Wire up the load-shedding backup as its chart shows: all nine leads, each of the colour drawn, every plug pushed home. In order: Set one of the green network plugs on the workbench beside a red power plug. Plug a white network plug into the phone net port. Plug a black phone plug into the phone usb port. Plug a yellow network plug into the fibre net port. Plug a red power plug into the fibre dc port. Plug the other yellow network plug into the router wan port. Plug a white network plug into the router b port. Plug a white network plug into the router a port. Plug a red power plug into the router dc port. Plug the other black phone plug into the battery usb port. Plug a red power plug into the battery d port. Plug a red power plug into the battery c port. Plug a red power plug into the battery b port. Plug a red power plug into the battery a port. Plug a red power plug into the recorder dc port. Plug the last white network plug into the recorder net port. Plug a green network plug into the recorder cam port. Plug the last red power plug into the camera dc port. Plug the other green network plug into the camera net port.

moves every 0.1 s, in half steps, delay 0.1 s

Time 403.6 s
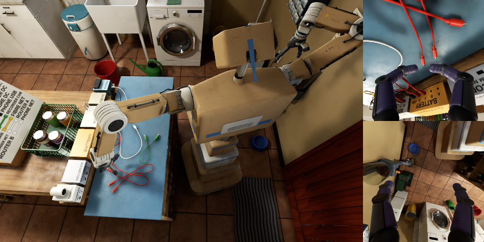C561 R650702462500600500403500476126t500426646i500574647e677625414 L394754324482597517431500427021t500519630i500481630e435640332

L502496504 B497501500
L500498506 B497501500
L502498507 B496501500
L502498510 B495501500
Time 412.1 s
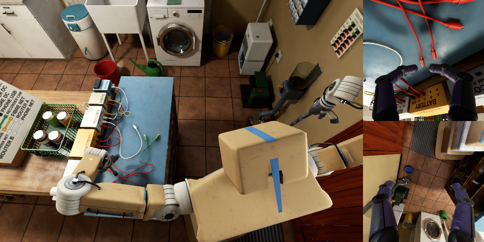C561 R645702358500600500403500476126t500426646i500574647e672625310 L395754323482597517431500427021t500519630i500481630e414649270

L490524515497494503500
L485540524496490505500
L483548528495488506500
L490542526496490505500
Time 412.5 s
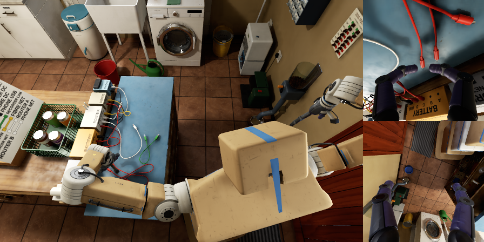C561 R645702358500600500403500476126t500426646i500574647e672625310 L392761327479597513436497424021t500519630i500481630e414652278

L498530520
L505518512503498500500
L508510507505500497500
L506506505507500495500
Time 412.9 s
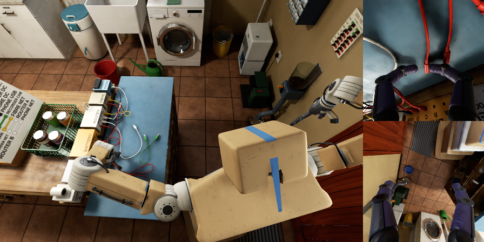C561 R645702358500600500403500476126t500426646i500574647e672625310 L392768331478597512438496421021t500519630i500481630e415657287

L505508504507500495500t500499500i500504500
L503504500t500497499i500505498
L500500494t500493497i500510496
L498500493t500489495i500515492
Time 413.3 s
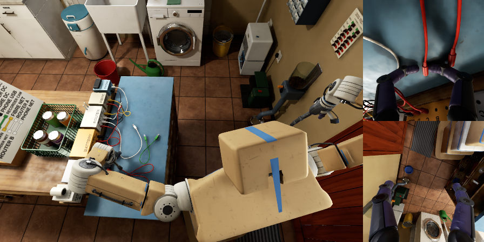C561 R645702358500600500403500476126t500426646i500574647e672625310 L392769332480597515438500421016t500517629i500485629e414658286

Lt500490495i500514492
Lt500493498i500509497
Lt500497500i500503500
Lt500498500i500502500
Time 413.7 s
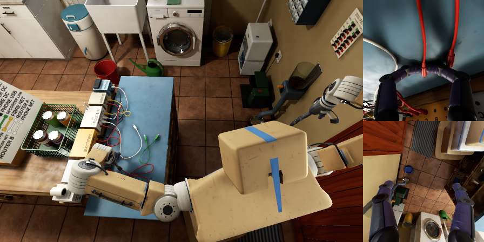C561 R645702358500600500403500476126t500426646i500574647e672625310 L392769331480597515438500421007t500512628i500489628e414658285

Lt500497499i500504498
Lt500496498i500507496
Lt500495497i500509495
Lt500494497i500510495
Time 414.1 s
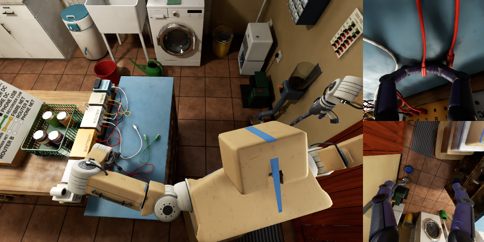C561 R645702358500600500403500476126t500426646i500574647e672625310 L392769331480597515438500421007t500512628i500489628e414658285

Lt500493496i500511494
L501496498t500496498i500506497
L501482498501498498500t500497499
L500466500503494497500
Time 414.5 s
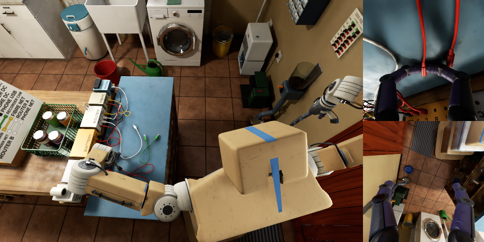C561 R645702358500600500403500476126t500426646i500574647e672625310 L392769331481597515438500421007t500512628i500489628e414658285

L498454509510480495500t500494498i500508496
L495450517519464490500i500508497
L492454525529450485500
L486462531539446483500
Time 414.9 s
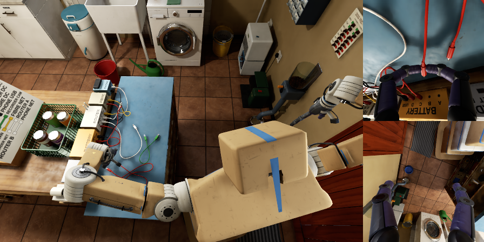C561 R645702358500600500403500476126t500426646i500574647e672625310 L391760334483596522455512411006t500512629i500489629e413656279

L482476535549450487500t500493497i500511494
L475488537556458488500t500492496i500514492
L462500531556470491500t500491494i500516490
L452510522552480495500t500489493i500517488
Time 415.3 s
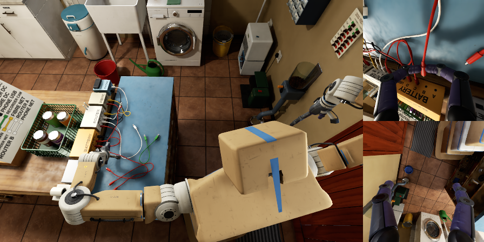C561 R645702358500600500403500476126t500426646i500574647e672625310 L386756343481585549489547413006t500511629i500489629e410665264

L453514512540490500500t500488492i500519487
L463510502526498501500i500520486
L482502500t500486491i500521486
hold
